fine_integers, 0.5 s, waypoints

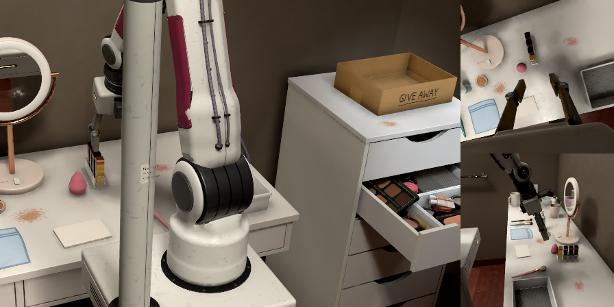R 471 30 167, 34 -3 -94, -8 -100 0, 60. Camera -997 538 997, 77 -43 -48, -44 -89 8
47096,3020,16721,30770,-1219,5472,6043

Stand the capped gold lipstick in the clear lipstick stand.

done
